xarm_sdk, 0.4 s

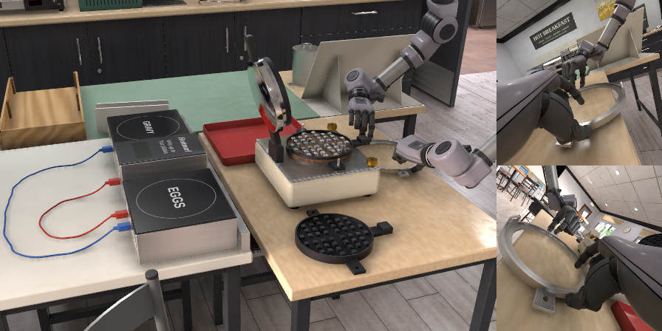R 277 -146 31, 21 44 -87, 22 85 48, 31, tips 15 15 124, 23 78 125, 5 43 75, -11 40 66, -27 38 59. L 223 27 29, -13 -55 -83, -32 81 -49, 24, tips 15 -19 124, 23 -73 125, 5 -44 74, -11 -40 66, -27 -37 59. Base. Camera 1037 1306 747, -23 -86 -45, -97 26 0
right.set_servo_cartesian([276.7, -146.1, 30.6, 151.3, 4.8, 163.1])
right.set_gripper_position(272)
right.move_thumb(15.0, 14.8, 124.4)
right.move_index(23.3, 77.7, 125.4)
right.move_middle(5.0, 43.2, 74.5)
right.move_ring(-11.3, 40.4, 65.8)
right.move_little(-27.1, 38.0, 59.0)
left.set_servo_cartesian([222.7, 26.7, 29.1, -149.4, -16.1, -167.8])
left.set_gripper_position(216)
left.move_thumb(14.5, -19.1, 124.4)
left.move_index(22.9, -73.4, 125.3)
left.move_middle(5.0, -43.5, 74.4)
left.move_ring(-11.3, -40.2, 65.8)
left.move_little(-27.0, -37.4, 59.3)
base.move(0.0, 0.0, 0.0)

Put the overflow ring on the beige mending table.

right.set_servo_cartesian([276.8, -145.6, 27.5, 150.8, 4.4, 162.8])
right.set_gripper_position(153)
right.move_thumb(22.9, 23.4, 123.3)
right.move_index(24.3, 85.7, 125.4)
right.move_middle(5.0, 43.2, 73.7)
right.move_ring(-11.6, 40.7, 65.1)
right.move_little(-27.2, 38.0, 59.1)
left.set_servo_cartesian([223.0, 26.2, 27.3, -148.9, -15.9, -167.8])
left.set_gripper_position(109)
left.move_thumb(16.2, -27.9, 123.1)
left.move_index(23.9, -81.4, 125.3)
left.move_middle(5.0, -43.5, 74.5)
left.move_ring(-11.6, -40.9, 65.0)
left.move_little(-27.4, -37.9, 58.6)
